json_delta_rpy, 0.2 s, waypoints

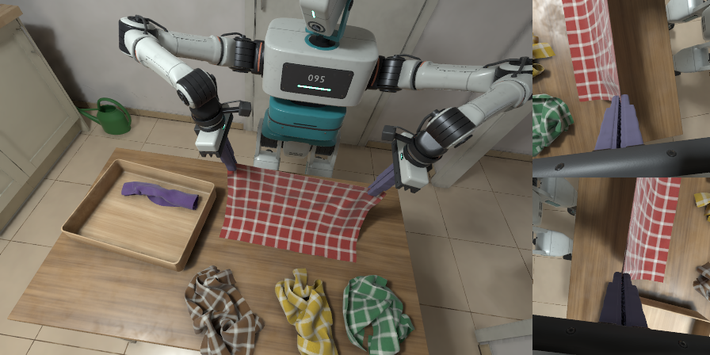R 411 -201 215, -8 21 -97, 100 -3 -8, 2. L 426 190 215, -9 -17 -98, -100 3 8, 2. Base. Camera 869 -77 800, -59 -3 -80, -14 99 6

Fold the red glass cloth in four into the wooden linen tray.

{"right": {"position": {"x": -17.3, "y": 0.5, "z": -13.2}, "rotation": {"roll": -0.1, "pitch": 0.6, "yaw": -0.1}, "grip": 0.00}, "left": {"position": {"x": -17.7, "y": 0.7, "z": -12.4}, "rotation": {"roll": 0.0, "pitch": 0.9, "yaw": 0.0}, "grip": 0.00}}
